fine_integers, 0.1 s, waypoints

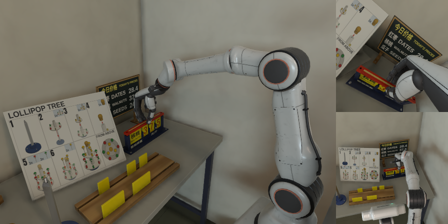R 707 79 108, 3 2 -100, 98 20 3, 16, tips 21 46 177, 34 83 178, 9 84 177, -15 61 80, -31 60 72. Base. Camera -59 599 562, 69 -60 -41, -65 -76 1
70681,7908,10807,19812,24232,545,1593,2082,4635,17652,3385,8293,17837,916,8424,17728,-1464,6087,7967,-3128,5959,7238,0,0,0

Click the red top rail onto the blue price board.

70634,7958,10312,19744,24262,520,190,2323,6590,17065,3164,7110,17438,804,7761,17470,-1415,6067,7905,-3066,5956,7238,-16,0,0
